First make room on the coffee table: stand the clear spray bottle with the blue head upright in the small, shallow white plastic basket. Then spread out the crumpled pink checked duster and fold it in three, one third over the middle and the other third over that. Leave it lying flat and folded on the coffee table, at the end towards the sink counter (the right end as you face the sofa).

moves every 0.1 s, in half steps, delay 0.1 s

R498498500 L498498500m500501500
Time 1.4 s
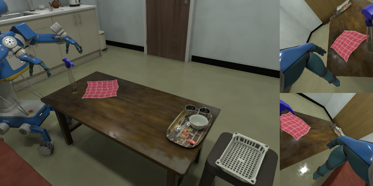C531 R343617511500600500600500491096t515488623i521606624m504606625e273607454 L357624631500600500400500509096t515512623i521394624m504394625e304613703

L498500496496498500500
L497504490492496499500t500499500i500501500
L499512480484494497500t500496501i500503501m500501500
L498520468474490496500t500488503i500508502m500505500
L497526460466488494500t500497501i500503501m500504500
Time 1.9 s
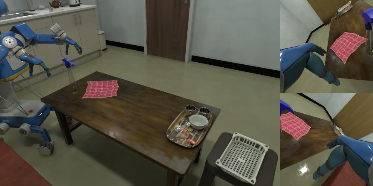C531 R343617511500600500600500492096t515488623i521606624m504606625e273607454 L357627627501599489400502504096t515508624i521398625m504396625e303617702

L497530456462486495500t500499500i500502500m500501500
L497530454462484495500t499500500i500501500m500500501
L495530452462484495500t500492501i500505501m500502500
L495532452461484493500t500495501i500503501
L497534454461484493500t501482502i500511502m500507500
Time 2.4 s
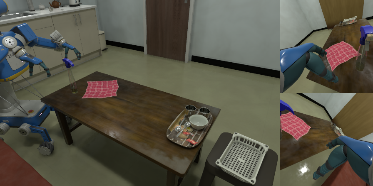C531 R343617511500600500600500492096t515488623i521606624m504606625e273607454 L357635614509590458401505490085t515501626i521403626m504400625e297633698

L495534452462486495500t500501499i500501499m500505500
L495534452462486495500t500502499m500505500
L495532452462484495500i500497498m500504500
L495534452461484493500i500498500m500501500
L497532452461486493500t500488501i500508501m500505500
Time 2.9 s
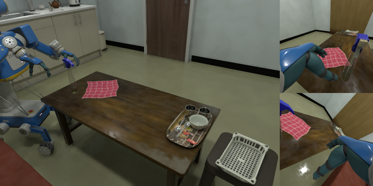C531 R343617511500600500600500492096t515488623i521606624m504606625e273607454 L357643601520571433403504475080t515500625i521405626m504406625e284652689

L497532454464486494500t500498499i500504500m500503500
L497526462470488496500i500502499m500503500
L496518474480492497500t500504499
L497510486488494497500t500494500i500504500m500504500
Lt500499500i500501500m500501500
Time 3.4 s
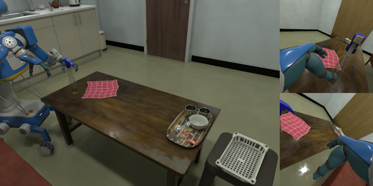C531 R343617511500600500600500492096t515488623i521606624m504606625e273607454 L356649592529554421406500466072t515497625i521409625m504410625e272663679

hold
Lm500498500
Lt500502500
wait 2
R498494502
L498496502
hold
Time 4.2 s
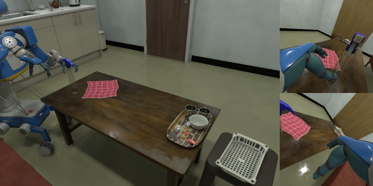C531 R343617511500600500600500492096t515488623i521606624m504606625e273607454 L356649592529553421406500465072t515497625i521410625m504410625e272663678

hold
L500498498i500501500m500501500
L503504488t500497500i500502500
L508514475t500493500i500505500m500502499
L513524459t500498500i500502500m500501500e516512469
L519532449t500493500i500506500m500504500
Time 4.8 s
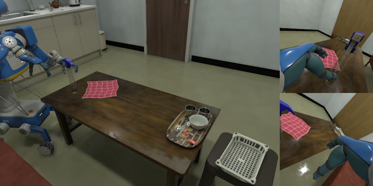C531 R343617511500600500600500491096t515488623i521606624m504606625e273607454 L358651588529553421406500465066t515493625i521413625m504411625e273665675

L519530449t500499500i500502500m500501500
L515524457t500493500i500505500m500503500
L510518469t500499500i500502500m500501500
L507512480t500493500i500506500m500503500
R498496502 Lt500502500i500499500m500503500
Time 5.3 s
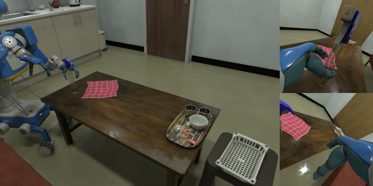C531 R343617511500600500600500492096t515488623i521606624m504606625e273607454 L361657578529553421406500465058t515488625i521418625m504414625e276668667

Lt500502500
hold
Lt500496500i500505500m500505500
Lt500496500i500505500
Lt500496500i500505500m500505500
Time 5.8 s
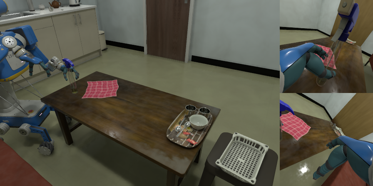C531 R343617511500600500600500492096t515488623i521606624m504606625e273607454 L362658576529553421406500465054t515487625i521419625m504419625e276668666

Lt500496500i500505500m500505500
Lt500496500i500505500m500505500
Lt500496500i500505500m500505500
Lt500496500i500505500m500505500
Lt500496500i500505500m500505500
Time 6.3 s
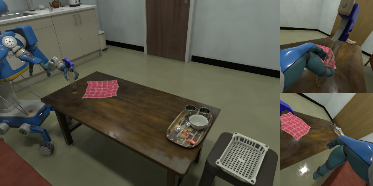C531 R343617511500600500600500492096t515488623i521606624m504606625e273607454 L362658577529553421406500465041t515482625i521427625m504426625e276668666

Lt500495500i500505500m500505500
Lt500499500i500505500m499500500
Lt500493498i500503499m500501499
Lt501487497i500507498m500503498
Lt501481495i500510497m500506498
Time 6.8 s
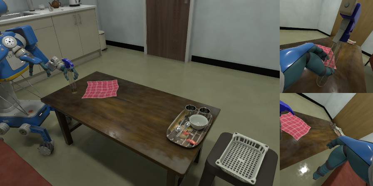C531 R343617511500600500600500492096t515488623i521606624m504606625e273607454 L362658577529553421406500465035t515480624i521431626m504429625e276668666

Lt501483496
L498492500t501483496i499511497
L498482500
L500456502m500507498
L500426502e546486495
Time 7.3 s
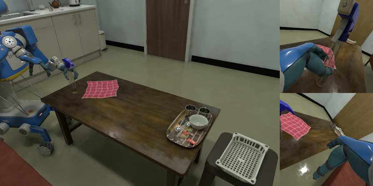C531 R343617511500600500600500492096t515488623i521606624m504606625e273607454 L362656576529553421406500465033t515478624i521431625m504429625e278668665

L505408514500498500500
L518410535500494500500
L534428560500490500500
L547456579500486500500
L554478593500482500500e509480540
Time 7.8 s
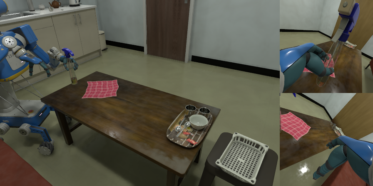C531 R343617511500600500600500492096t515488623i521606624m504606625e273607454 L367637585533553422408500461033t515478624i521431625m504429625e288663667

L557488596500482500500e501482542
L557490596498482500500e499482538
L557492596498482500500e498484532
L559492596500480498500e502484530
L557492596502480498500
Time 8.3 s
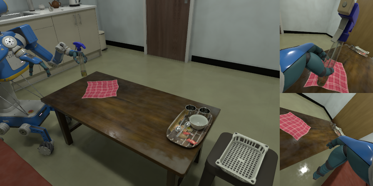C531 R343617511500600500600500492096t515488623i521606624m504606625e273607454 L381635606543553427414499449033t515478624i521431625m504429625e289659675

L556490594500482500500
L556490594500482500500
L559490596500480500500
L557490596500480500500e513478519
L556490594500482500500e515476521
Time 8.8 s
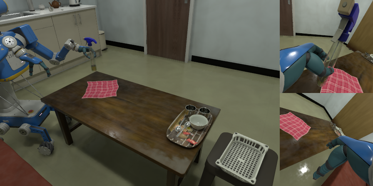C531 R343617511500600500600500492096t515488623i521606624m504606625e273607454 L396634630554553435424500436033t515478624i521431625m504429625e290655681

L556490594500482498500e517476517
L556492594500482498500e521478511
L559492596500480500500e525478508
L558492594500480500500e528476506
L556488594502480500500e532472506
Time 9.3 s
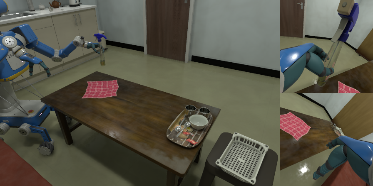C531 R343617511500600500600500492096t515488623i521606624m504606625e273607454 L413632657565553445436499423033t515478624i521431625m504429625e297648685

L556490592502482500500e532470504
L556490594500482498500e536468502
L550492583500484498500
L539492568500486500500
L525492542500490500500
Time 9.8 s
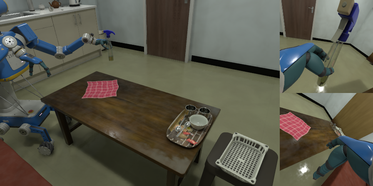C531 R343617511500600500600500492096t515488623i521606624m504606625e273607454 L428631679572553455448500415033t515478624i521431625m504429625e305640686

hold
hold
hold
L498496500
hold
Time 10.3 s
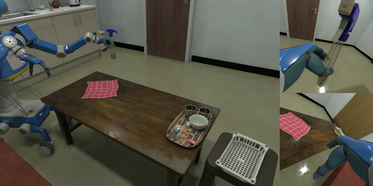C531 R343617511500600500600500492096t515488623i521606624m504606625e273607454 L430631683574553458450500413033t515478624i521431625m504429625e306639685

B500502499
B500505496
B500510493
B500514490
B500518487
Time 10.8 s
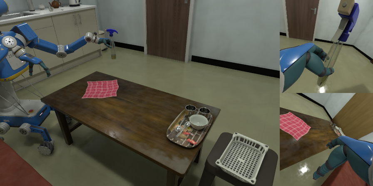C531 R342617512500600500600500490096t515488623i521606624m504606625e271607457 L432630683573553457449500414033t515478624i521431625m504429625e308639688

B499521484
B499525481
B500529479
B500533476
B500536474
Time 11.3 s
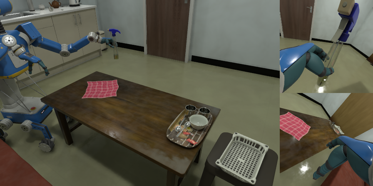C531 R338617518500600500599500483096t515488623i521606624m504606625e263607469 L439630682570553452443500418033t515478624i521431625m504429625e317639696

B500540471
B500543468
B500546466
B501549465
B501552462
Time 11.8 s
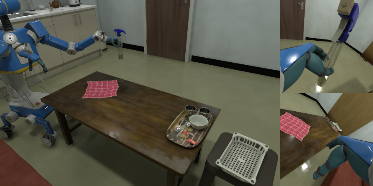C531 R332617529500600500596500472096t515488623i521606624m504606625e251607490 L452631680564553444434500425033t515478624i520431625m504429625e332639709

B501555460
B501557458
B501560456
B501562454
B501565452
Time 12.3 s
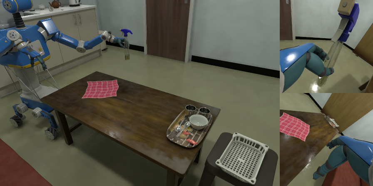C531 R326617544500600500590500457096t515488623i521606624m504606625e240607519 L468631675554553435423500436033t515478624i521431625m504429625e355639722

B501567451
B501570449
B501571448
B502571448
B502572447
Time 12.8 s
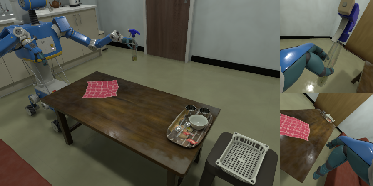C531 R322617562500600500582500442096t515488623i521606624m504606625e233607549 L485631666542553426413500450033t515478624i520431625m504429625e378639732

B502574446
B502575444
B502576444
B502576445
B502576444
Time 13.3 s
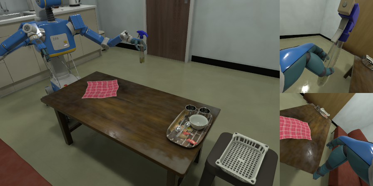C531 R322617586500600500566500425096t515488623i521606624m504606625e233607597 L504631651524553419404500471033t515478624i520431625m504429625e419639739

B502576444
B502577444
B502575445
B502575445
B502574446
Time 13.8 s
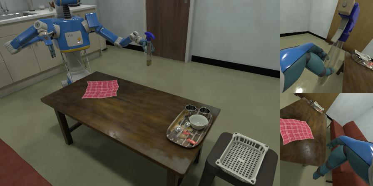C531 R327617608500600500549500413096t515488623i521606624m504606625e242607637 L518631633507553415400500492033t515478624i521431625m504429625e453639737

B502574446
B502572447
B502571448
B501569449
B501566451
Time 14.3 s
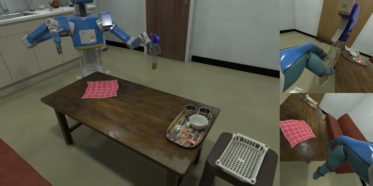C531 R336617627500600500531500405096t515488623i521606624m504606625e258607673 L528631614490553416401500512033t515478624i521431625m504429625e484639728

B501565452
B501564453
B501561455
B501558458
B501555460
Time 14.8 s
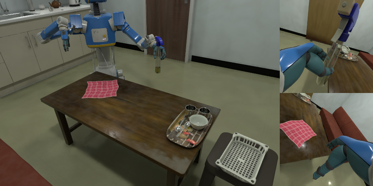C531 R347617643500600500514500401096t515488623i521606624m504606625e277607701 L534631596475553419404500529033t515478624i521431625m504429625e510639716

B501552461
B501550463
B500547466
B500543468
B500540471
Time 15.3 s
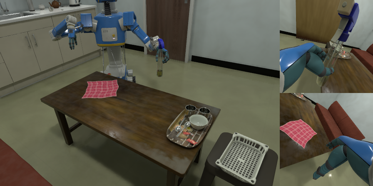C531 R357617653500600500500500400096t515488623i521606624m504606625e295607720 L536631580464553423409499542033t515478624i520431625m504429625e528639704

B500536473
B500533476
B500529479
Lt502484497i500512497m501506499 B500526481
B500521484
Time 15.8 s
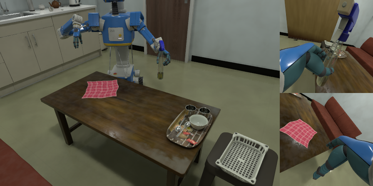C531 R364617659500600500491500400096t515488623i521606624m504606625e309607731 L536631570457553427414500550033t515478624i521431625m504429625e539639694

B500518487
B499514490
B499510493
B500506495
hold
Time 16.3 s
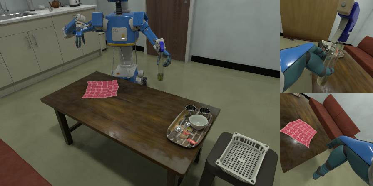C531 R368617662500600500487500401096t515488623i521606624m504606625e314607735 L535631566454553429416499554033t515479624i521431625m504430625e543639691

B501503499
B502507499
B504513497
R504496502 B506518495
B508523494
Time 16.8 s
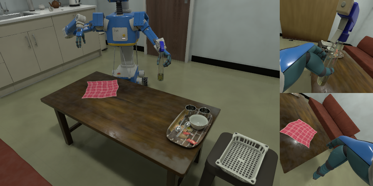C531 R370617661500600500486500401096t515488623i521606624m504606625e319607734 L536630563454553429416500555033t515479624i521431625m504430625e548639687

B509528493
B510532492
B512537490
B514541489
B515545488
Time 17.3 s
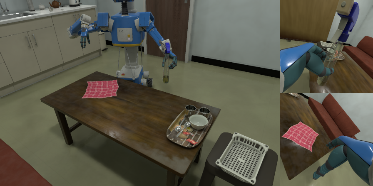C531 R383617656500600500482500402096t515488623i521606624m504606625e335607729 L546630553451553430418500557033t515479624i521431625m504430625e562639675

B516549487
B518553486
B519556485
B520558485
B521561484
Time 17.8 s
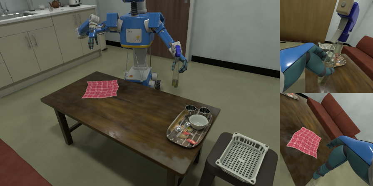C531 R404617645500600500477500403096t515488623i521606624m504606625e360607722 L562631534448553433421500561033t515479624i521431625m504430625e584639655

B521563483
Lt503482496i500511497m499505498 B522566483
B522568483
B523569482
B524569481
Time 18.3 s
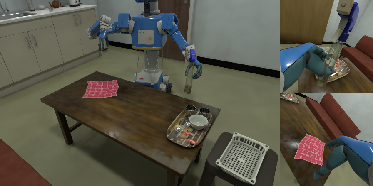C531 R429617631500600500471500404096t515488623i521606624m504606625e391607710 L580631510444553437425500566033t516479624i521431625m503430625e610639629

B524570481
B524571481
B524571481
B524570482
B523569482
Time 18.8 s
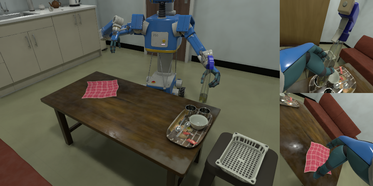C531 R455617614500600500464500407096t515488623i521606624m504606625e423607696 L597631483439553441430500572033t516479624i521431625m503430625e635639599

B523568482
B523567482
B522565483
Lt501483496m501505499 B521562484
B520560485
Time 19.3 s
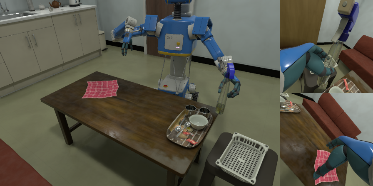C531 R479617596500600500458500409096t515488623i521606624m504606625e452607680 L611631456435553445435500576033t516479624i521431625m503430625e657639570

B519557485
B517553486
B517550487
B516546488
B514542488
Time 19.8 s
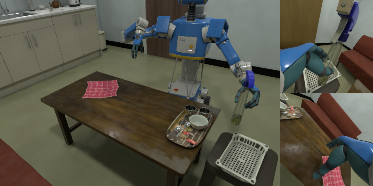C531 R498617581500600500453500411096t515488623i521606624m504606625e474607666 L622631433432553449439500579033t515479624i521431625m504430625e673639545

B512538490
B511534491
B509529492
B508524494
B506519495
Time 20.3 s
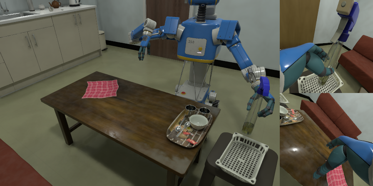C531 R508617571500600500451500413096t515488623i521606624m504606625e485607659 L628631420431553451442499581033t515479624i521431625m504430625e681639532

B505514496
B503509498
hold
hold
hold
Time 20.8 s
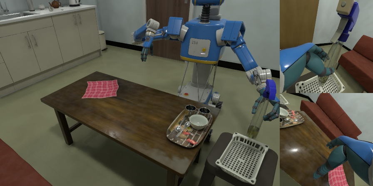C531 R512617567500600500450500414096t515488623i521606624m504606625e490607655 L630631414430553452443499582033t515479624i521431625m504430625e685639526

hold
hold
L494516494
L483536489
L471566480
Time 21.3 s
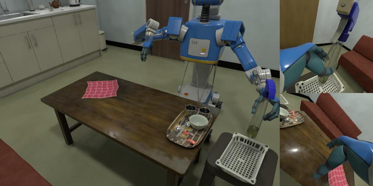C531 R512617568500600500450500414096t515488623i521606624m504606625e490607655 L629633414430553452443500582033t515479624i521431625m504430625e683640526

L466582476
L470590478
L479588483
L489584493
L496578498
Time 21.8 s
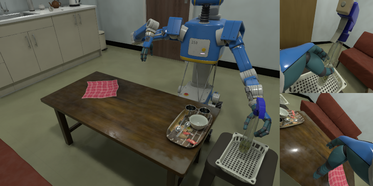C531 R511617567500600500450500414096t515488623i521606624m504606625e490607655 L622654408430553452443500582033t515479624i521431625m504430625e674644528

L500558502
L500538502
L502520502
L502512502
hold
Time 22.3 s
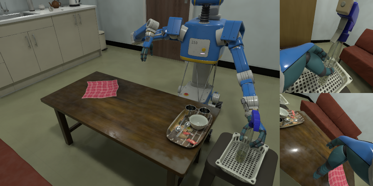C531 R511617567500600500450500414096t515488623i521606624m504606625e490607655 L621667408430553451443500582033t515479624i521431625m504430625e672646529

hold
hold
Lt501491499i499506499m500503499
Lt499500500i499500500m500501500
Lt500502500i500498500m500498500
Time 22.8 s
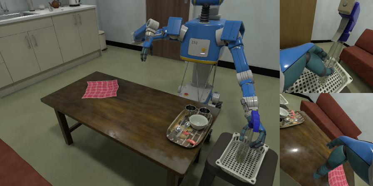C531 R511617568500600500450500414096t515488623i521606624m504606625e490607655 L621667408430553451443500582034t516479624i522431625m504430625e672646529

Lt500504500i500496500m500495500
Lt500508500i501489500m500490500
Lt499508500i500490500
Lt499504500i500493500
hold
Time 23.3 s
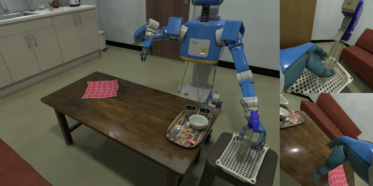C531 R511617568500600500450500414096t515488623i521606624m504606625e490607655 L622667408430553452443500582052t515488625i522421625m504420625e672647529

Lt500499500
Lt500499500
R502502496 L506496506t500501500i500499500m500499500e510498499
R503508486 L515494511t500501500
R504520466 L532488522t500503500i500496500m500497500
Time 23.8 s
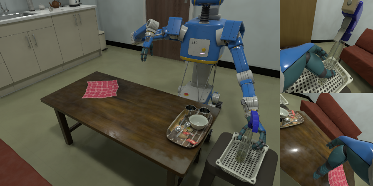C531 R511617567500600500450500414096t515488623i521606624m504606625e490607654 L622667409430553452443500582054t515488625i521419625m504419625e674647530

R506534445 L548480535t500503500m500497500
R507544431 L563472546t500505500i500495500m500495500
R509548423 L570458555500502498500
R509550421 L558448564499508492500t500505500i500495500m500495500e591498536
R509548423 L529448572501518484500
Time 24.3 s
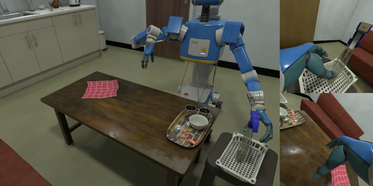C531 R513626553500600501450501414096t515488623i521606624m504606625e491612643 L634662418431553452443500582063t515492625i521414625m504414625e687650537

R508540437 L495458575502526476500t500504500i500496500m500496500
R505528456 L473466570502528472500t500503500
R502516474 L464470565502530472500t500504500i500496500m500496500
L460472561502530472500
L460474559502528472500t500504500i500496500m500496500
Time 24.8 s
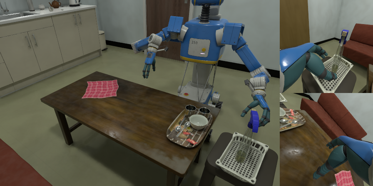C531 R514636538500600500450500414096t515488623i521606624m504606625e494618631 L633653437435569467463510593075t515498625i522408625m504408625e705644540

L458474559500528472500
L458474561502528472500t500504500i500497500m500497500
L458474561502530472500e512458475
L456474561502530470500t500503500i499497500m500497500e508456471
L458472561502530470500
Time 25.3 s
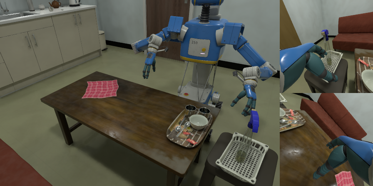C531 R514636539500600500450500414096t515488623i521606624m504606625e494618631 L623648452448584482490515598084t515503625i522404626m504404625e709635536

L458474561502528472500t500503500i500497500m500496500
L458474561502528472500
L456476561502528472500t500504500i500497500m500496500
L456474561502528472500
L456476561502528472500t500503500i500497500m500496500
